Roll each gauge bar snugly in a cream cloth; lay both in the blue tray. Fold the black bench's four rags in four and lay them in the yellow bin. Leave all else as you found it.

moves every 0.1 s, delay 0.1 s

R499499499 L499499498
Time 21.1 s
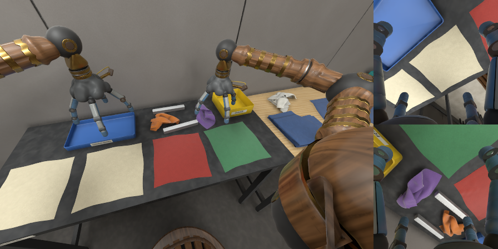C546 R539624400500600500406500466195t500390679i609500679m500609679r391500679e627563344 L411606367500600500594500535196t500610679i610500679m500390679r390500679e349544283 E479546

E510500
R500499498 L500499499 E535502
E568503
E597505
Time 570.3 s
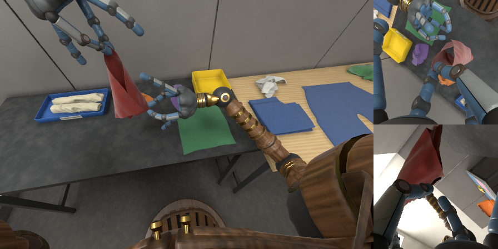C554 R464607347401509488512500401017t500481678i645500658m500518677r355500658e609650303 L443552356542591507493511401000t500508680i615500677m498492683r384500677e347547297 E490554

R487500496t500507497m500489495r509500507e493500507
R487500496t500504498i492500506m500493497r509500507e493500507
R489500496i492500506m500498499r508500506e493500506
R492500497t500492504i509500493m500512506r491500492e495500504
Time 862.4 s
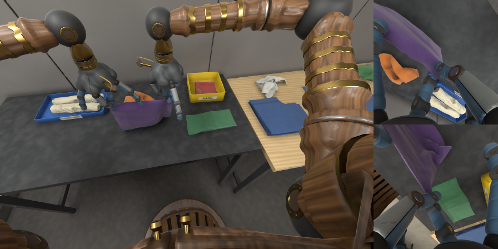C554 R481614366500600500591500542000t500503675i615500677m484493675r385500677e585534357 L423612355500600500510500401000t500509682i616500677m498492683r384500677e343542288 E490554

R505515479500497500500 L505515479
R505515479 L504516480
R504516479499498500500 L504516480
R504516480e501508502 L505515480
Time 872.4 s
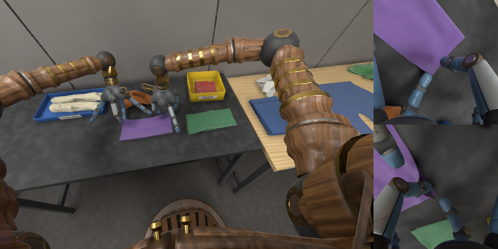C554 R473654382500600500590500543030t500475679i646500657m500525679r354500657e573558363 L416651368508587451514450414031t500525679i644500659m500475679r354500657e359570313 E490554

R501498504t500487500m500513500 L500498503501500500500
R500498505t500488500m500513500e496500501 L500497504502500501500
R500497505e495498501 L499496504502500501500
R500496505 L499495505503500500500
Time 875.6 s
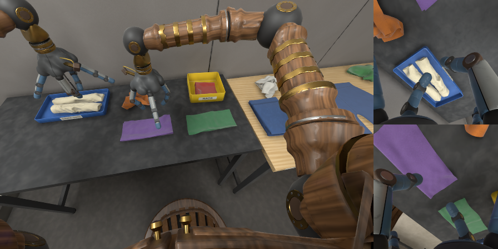C554 R459627369500600500596500528081t500449679i646500658m500550679r354500657e563543363 L382608373500600500534500406031t500525679i644500659m500475679r354500657e338540278 E490554

R488516490500503500500
R488517490501504500500
R489515490501503501500
R491513490500502501500e484491498
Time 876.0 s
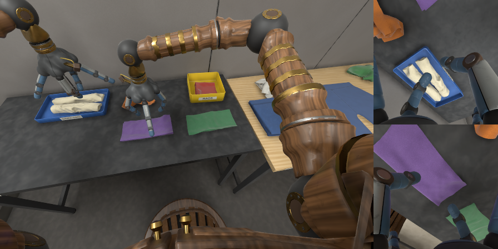C554 R454634366500600500597500523084t500448679i646500658m500552679r354500657e558546363 L383608373500600500534500406031t500525679i644500659m500475679r354500657e339540278 E490554

R491512491500502500500e474459490
R490513491500503500500e465444483
R489515492500504501500e463451481
R492518494e469472486
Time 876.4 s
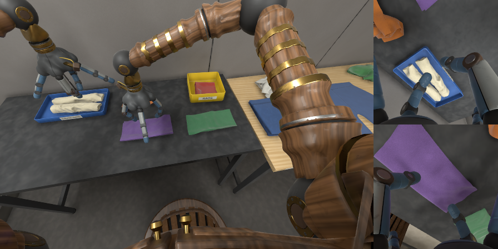C554 R448642362501600500598500518084t500448679i646500658m500552679r354500657e543526357 L383607373500600500534500406031t500525679i644500659m500475679r354500657e339540278 E490554

R496521496500501501500e477491493
R499520498e484501497
R500516499e489504499
R501511499e493506501
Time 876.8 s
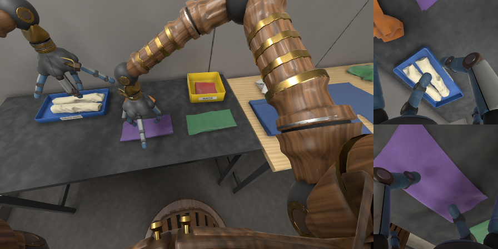C554 R447650361500600500598500517084t500448679i646500658m500552679r354500657e536523355 L383608374500600500534500406031t500525679i644500659m500475679r354500657e339540279 E490554

R501507498e495505501
R501503499
hold
hold
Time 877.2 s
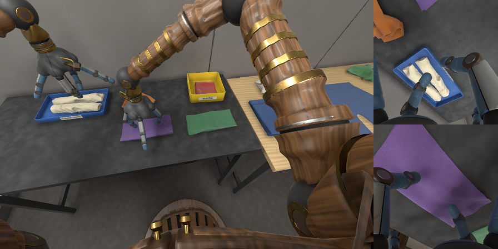C554 R447653361500600500598500518084t500448679i646500658m500552679r354500657e534524355 L383607373500600500534500406031t500525679i644500659m500475679r354500657e339540278 E490554

R501500499
hold
R501503499
R501507499e494506501
R501510499e493505500
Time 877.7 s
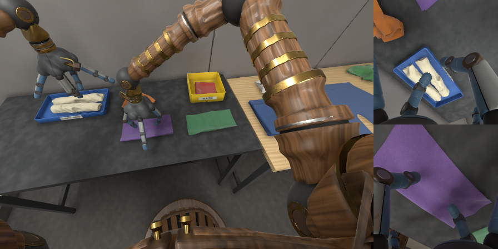C554 R447653361500600500598500518084t500448679i646500658m500552679r354500657e534525355 L383607373500600500534500406031t500525679i644500659m500475679r354500657e339540279 E490554

R501508499e494504500
R501505499
hold
hold
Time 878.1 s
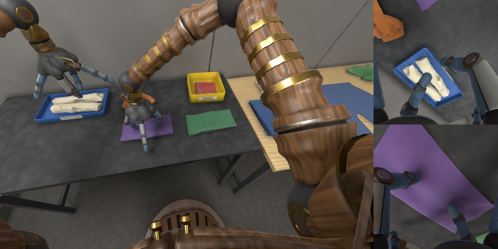C554 R447657361500600500598500518084t500448679i646500658m500552679r354500657e532525355 L383607373500600500534500406031t500525679i644500659m500475679r354500657e339540278 E490554

hold
hold
hold
R501498499
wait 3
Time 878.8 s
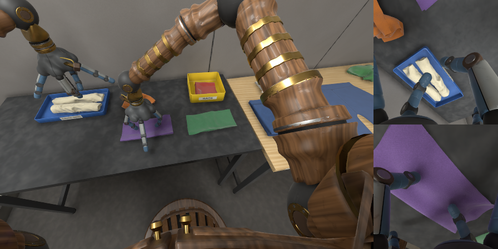C554 R447657361500600500598500518084t500448679i646500658m500552679r354500657e532525355 L383607373500600500534500406031t500525679i644500659m500475679r354500657e339540278 E490554

hold
R501501499
hold
R501501499
R502501500
R502501499
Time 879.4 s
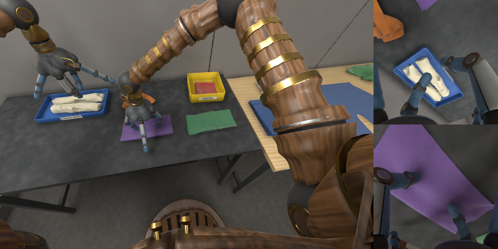C554 R447658361500600500598500518084t500448679i646500658m500552679r354500657e532526355 L383607373500600500534500406031t500525679i644500659m500475679r354500657e339540278 E490554

R501502499
R501502499
R501502499
hold
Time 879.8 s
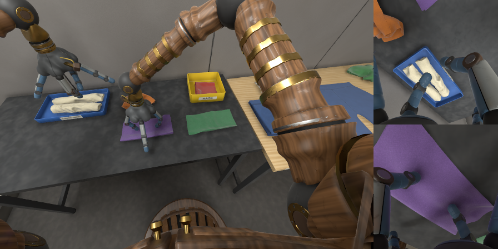C554 R447659361500600500598500518084t500448679i646500658m500552679r354500657e531527355 L383607373500600500534500406031t500525679i644500659m500475679r354500657e339540279 E490554

hold
hold
R501501499
Rm501499500
hold
hold
Rt500505500m500495500
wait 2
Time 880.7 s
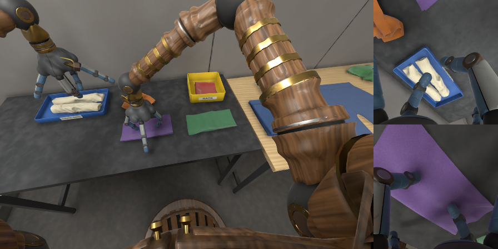C554 R447659361500600500598500518082t500449679i646500658m500551679r354500657e531527355 L383607374500600500534500406031t500525679i644500659m500475679r354500657e339540279 E490554

Rt500505500m500496500
Rm500496500
Rt500504500m500496500
Rt500504500m500496500
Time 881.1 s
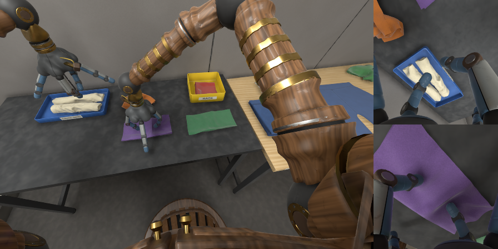C554 R447659361500600500598500518070t500456679i646500658m500546678r354500657e531527355 L383607374500600500534500406031t500525679i644500659m500475679r354500657e339540279 E490554

R502501499t500504500m500496500
Rt500504500
Rt500504501m500497501
Rt500504501m500497501
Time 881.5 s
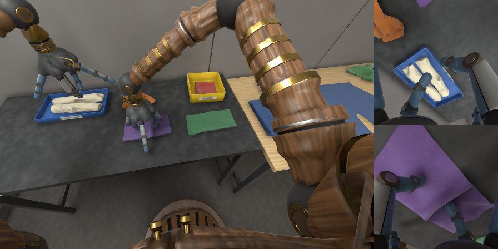C554 R447659361500600500598500518061t500460679i646500658m500541678r354500657e532527355 L383607374500600500534500406031t500525679i644500659m500475679r354500657e339540279 E490554

Rt500505500m500496500
Rt500506500m500495500
Rt500506500m500495500
Rt500505500
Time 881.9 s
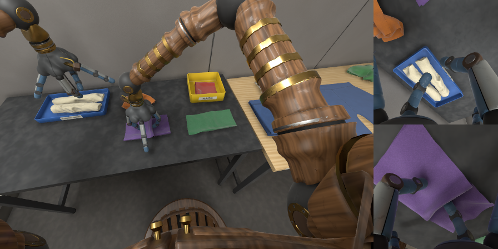C554 R447659361500600500598500518051t500466679i646500658m500537678r354500657e532527355 L383607374500600500534500406031t500525679i644500659m500475679r354500657e339540279 E490554

Rt500505500m500496500
Rt500505500m500496500
Rt500505500m500496500
Rt500505500m500496500
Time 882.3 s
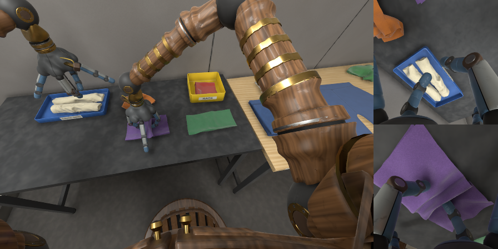C554 R447659361500600500598500518040t500473679i646500658m500533679r354500657e532527355 L383607374500600500534500406031t500525679i644500659m500475679r354500657e339540279 E490554

Rt500505500m500496500
Rt500505500m500496500
Rt500505500m500496500
Rt500504500m500496500
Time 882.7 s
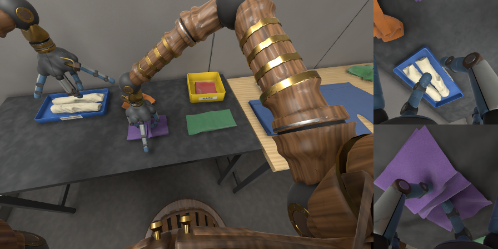C554 R447659361500600500598500518028t500481679i646500658m500528678r354500657e532527355 L383607374500600500534500406031t500525679i644500659m500475679r354500657e339540279 E490554

Rt500504500m500496500
Rt500504500m500496500
Rt500504500m500496500
Rt500504500m500496500
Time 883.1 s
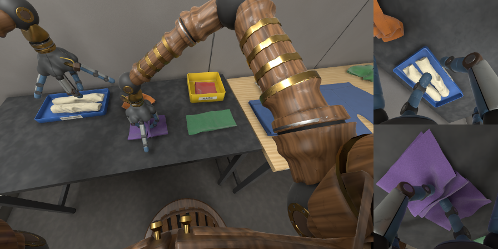C554 R447659361500600500598500518019t500485679i646500658m500524678r354500657e532527355 L383607374500600500534500406031t500525679i644500659m500475679r354500657e339540279 E490554

Rt500504500m500496500
Rt500504500m500496500
Rt500504500m500496500
Rt500505500m500495500
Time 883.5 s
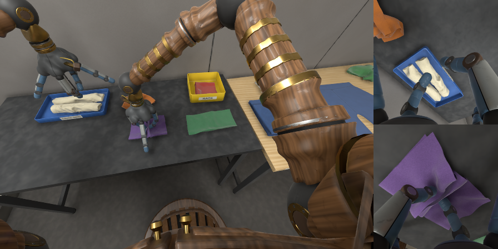C554 R447658361500600500598500518011t500490679i646500658m500520679r354500657e532527355 L383607374500600500534500406031t500525679i644500659m500475679r354500657e339540279 E490554

Rt500505500m500495500
Rt500506501m500494500
R502501499t500503499m500497499
Rt500509495i497500503m500488494r503500503
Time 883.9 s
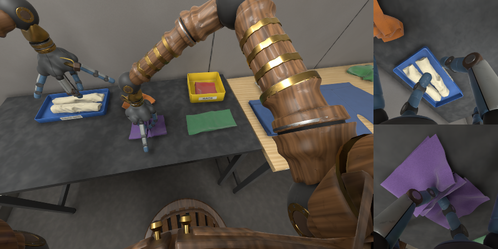C554 R446658361500600500598500518005t500494681i646500658m500518680r354500657e532526355 L383607374500600500534500406031t500525679i644500659m500475679r354500657e339540279 E490554

Rt500515491i493500506m500479488r507500506
Rt500519490i493500506m500475486r507500506
Ri492500506r508500506
Ri492500506m500476486r508500506
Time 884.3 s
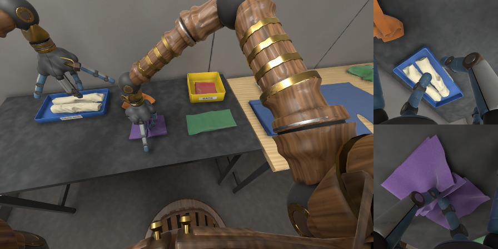C554 R447658361500600500598501518001t500496680i640500663m500517680r360500663e532526355 L383607374500600500534500406031t500525679i644500659m500475679r354500657e339540279 E490554

R502502499i492500506r508500506
Ri492500505r508500505
Ri492500505r508500505
Ri492500505r508500505
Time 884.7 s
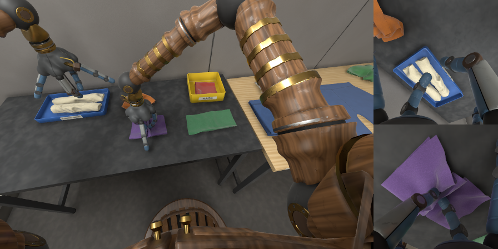C554 R447658361500600500598500518001t500496680i631500669m500517680r369500669e532526355 L383607374500600500534500406031t500525679i644500659m500475679r354500657e339540279 E490554

Ri492500504r508500505
hold
Ri496500502
Ri495500502
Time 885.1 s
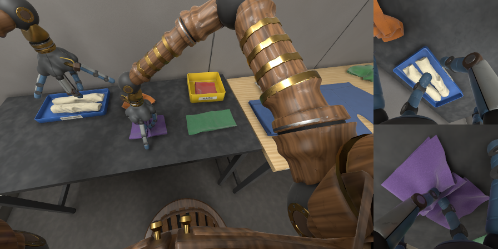C554 R446658361500600500598500518001t500496680i621500675m500517680r378500675e532526355 L383607374500600500534500406031t500525679i644500659m500475679r354500657e339540279 E490554

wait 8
R502501499
hold
R502502499
hold
hold
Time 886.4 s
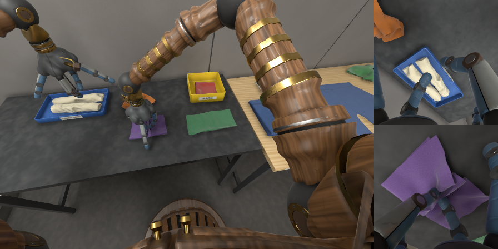C554 R447658361500600500598500518001t500496680i616500677m500517680r379500675e532526355 L383607374500600500534500406031t500525679i644500659m500475679r354500657e339540279 E490554

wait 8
Rt500511493i502500499m500481488r498500498
Rt500489500i514500493m500503496r488500493
Rt500463501i517500491m500528499r480500487
Rt500451500i521500487m500537500r480500486
Rt500455498i516500489m500534502r487500489
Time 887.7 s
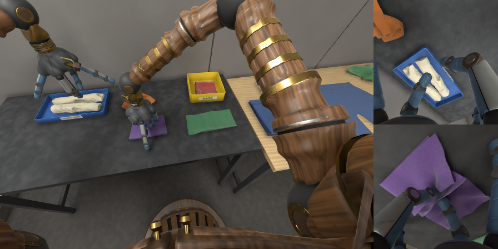C554 R447658361500600500598500518015t500487679i627500671m500522677r368500669e532527355 L383607374500600500534500406031t500525679i644500659m500475679r354500657e339540279 E490554

Rt500468496i513500490m500517501r494500494
Rt500482496m500507500r496500496
R501501499t500498500r497500497
Rt500507502m500504500r497500497
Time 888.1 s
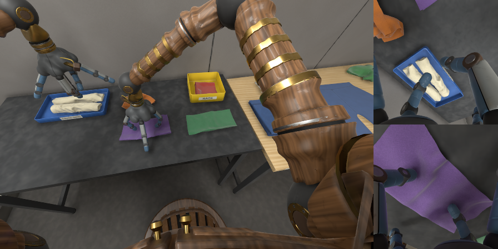C554 R447659361500600500598500518095t500437676i645500659m500552678r360500662e532527355 L383607373500600500534500406031t500525679i644500659m500475679r354500657e339540279 E490554

Rt500509503m500504501
Rt500498501m500500501r494500495
Rt500503499i498500502m500488498r495500496
Rt500509497i494500505m500479495r500500499
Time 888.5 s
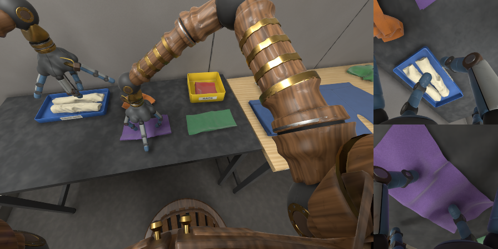C554 R447659361500600500598500518090t500443679i646500658m500553678r360500663e531527355 L383607374500600500534500406031t500525679i644500659m500475679r354500657e339540279 E490554

Rt500513497i492500507m500478494r507500505
R501499499t500509499i492500506m500488497r508500506
Rt500495503i505500495m500519505r493500494
hold
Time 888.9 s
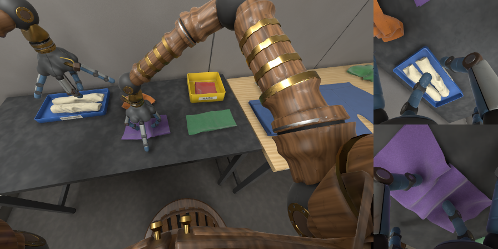C554 R447659361500600500598500518058t500454676i639500664m500531673r363500665e532527355 L383607373500600500534500406031t500525679i644500659m500475679r354500657e339540278 E490554

hold
Rt500497501
Rm500506500
Rm500505501
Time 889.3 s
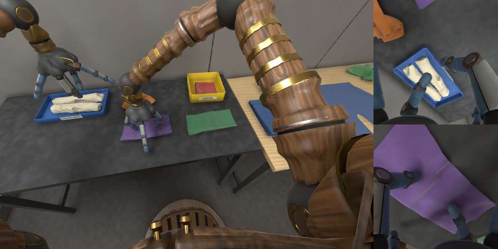C554 R447659361500600500598500518085t500446679i646500657m500552678r355500658e532527355 L383607373500600500534500406031t500525679i644500659m500475679r354500657e339540279 E490554

Rt500499500
R502501499m500503501
hold
Rt500499500
hold
R501500499
hold
hold
hold
Rt500501500
Rm499502501
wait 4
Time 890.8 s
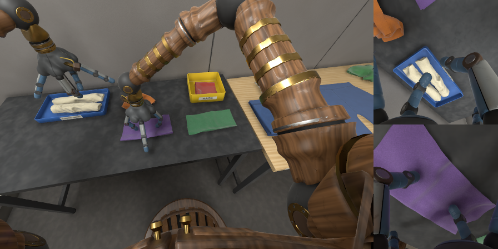C554 R447658361500600500598500518088t500446679i646500657m500554679r354500658e532527355 L383607373500600500534500406031t500525679i644500659m500475679r354500657e339540279 E490554

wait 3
Rm500501501
hold
hold
R502496499
R502493500
R502491500m500500499
R501491499m500499499
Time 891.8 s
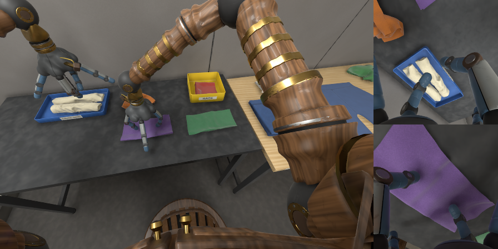C554 R447656361500600500598500518089t500446679i646500657m500555680r354500658e533525355 L383607373500600500534500406031t500525679i644500659m500475679r354500657e339540278 E490554

R501494499
hold
hold
Rt500503500m500497500
Rt500508500m500492500
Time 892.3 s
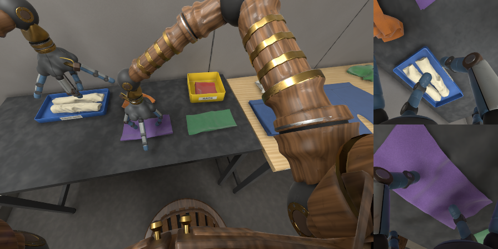C554 R447655361500600500598500518087t500447679i646500657m500554679r354500658e533525355 L383607373500600500534500406031t500525679i644500659m500475679r354500657e339540278 E490554

Rt500512500m500488500
Rt500512500m500488500
Rt500512500m500488500
Rt500502499i500500501m500497499
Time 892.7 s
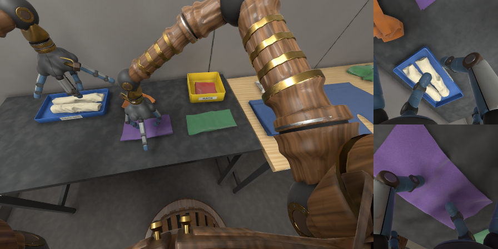C554 R447655361500600500598500518059t500462679i646500657m500540679r354500658e533525355 L383607373500600500534500406031t500525679i644500659m500475679r354500657e339540278 E490554

Rt500507497i497500503m500490496r504500503
Rt500503500i500500501m500496500r499500500
Rt500504500i499500501m500495499r501500501
Rt500507498i495500504m500490497r505500504
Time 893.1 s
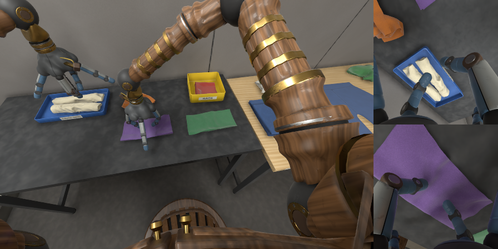C554 R447655361500600500598500518047t500467678i646500658m500534678r355500658e533525355 L383607373500600500534500406031t500525679i644500659m500475679r354500657e339540278 E490554

Rt500499501i500500499m500502501r499500499
Rt500502499i502500498m500497499r500500501
Rt500496502i507500494m500505503r496500497
Ri505500496
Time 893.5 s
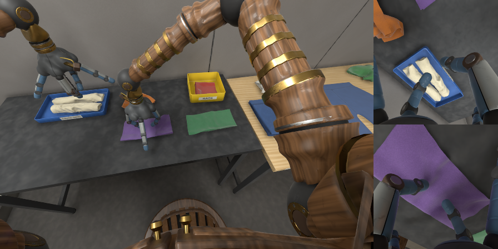C554 R447655361500600500598500518042t500469677i641500662m500531677r355500659e533525355 L383607373500600500534500406031t500525679i644500659m500475679r354500657e339540278 E490554

Ri505500496
Ri503500497
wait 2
Ri504500497
hold
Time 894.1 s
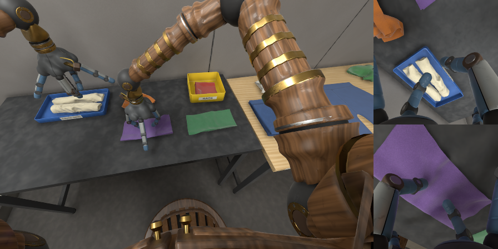C554 R447655361500600500598500518048t500466679i644500660m500534679r354500657e533525355 L383607373500600500534500406031t500525679i644500659m500475679r354500657e339540278 E490554

Ri502500498
hold
hold
R501502500
R501505500e495504500
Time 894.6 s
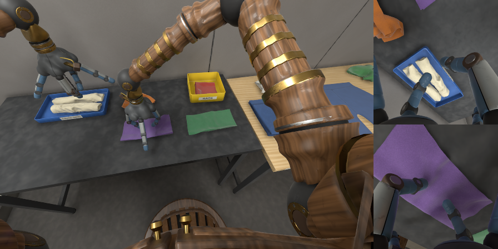C554 R447655361500600500598500518048t500466679i646500657m500534679r354500657e533525355 L383607373500600500534500406031t500525679i644500659m500475679r354500657e339540278 E490554

R501506499
R501505498
R501503499
hold
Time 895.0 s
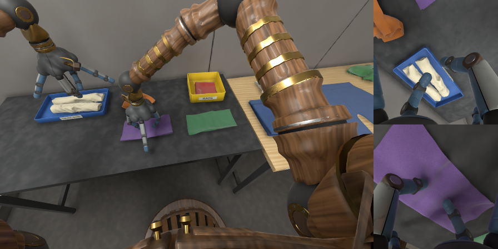C554 R447658361500600500598500518048t500466679i646500658m500534679r354500657e532525355 L383607373500600500534500406031t500525679i644500659m500475679r354500657e339540278 E490554

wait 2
R502500499
hold
R501501499
hold
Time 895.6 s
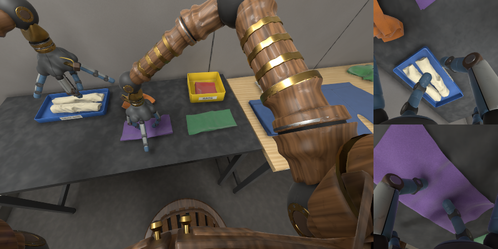C554 R447658361500600500598500518048t500466679i646500658m500534679r354500657e532526355 L383607373500600500534500406031t500525679i644500659m500475679r354500657e339540278 E490554

R501500499
R501500499
R501501499
hold
R501501499
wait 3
Rt500504500m500495500
R501502499
Rt500505500
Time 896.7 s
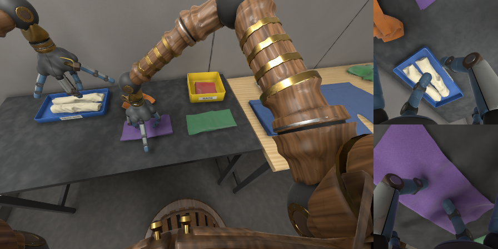C554 R447658361500600500598500518043t500469679i646500658m500531679r354500657e532526355 L383607374500600500534500406031t500525679i644500659m500475679r354500657e339540279 E490554

R502501499t500504500m500496500
Rt500504501m500496501
Rt500504501
Rt500504500m500496500
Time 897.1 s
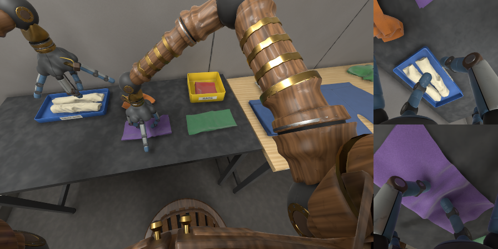C554 R447658361500600500598500518033t500474679i646500658m500526678r354500657e532526355 L383607374500600500534500406031t500525679i644500659m500475679r354500657e339540279 E490554

R502502499t500505500m500495500
Rt500505500m500495500
R501502499t500504500m500496500
Rt500504500m500496500
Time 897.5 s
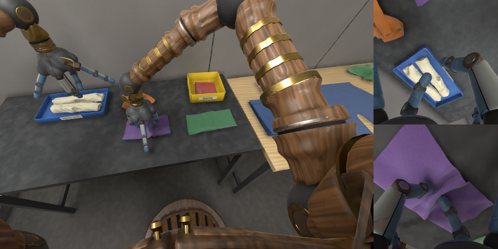C554 R447658361500600500598500518020t500481679i646500658m500520678r354500657e532526355 L383607374500600500534500406031t500525679i644500659m500475679r354500657e339540279 E490554

Rt500504500m500496500
R502502499t500504501m500496501
Rt500504501m500496501
Rt500504501m500496501
